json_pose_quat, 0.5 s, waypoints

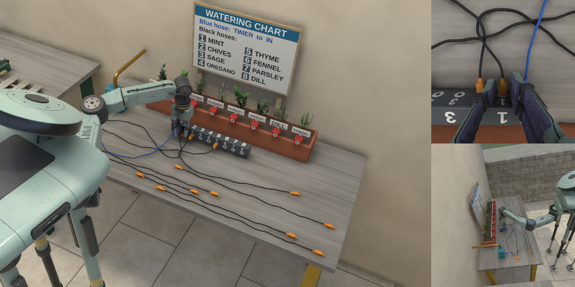R 806 2 53, 0 0 -100, -14 99 0, 26. Base. Camera -378 -838 1320, 64 36 -67, 54 -84 6
{"arm": {"position": [0.806, 0.002, 0.053], "rotation": [0.001, -0.072, 0.997, 0.002], "gripper": 0.026}, "base": [0.000, 0.000, 0.000]}

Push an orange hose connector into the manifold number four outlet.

{"arm": {"position": [0.797, -0.001, 0.081], "rotation": [0.001, -0.133, 0.991, 0.002]}}
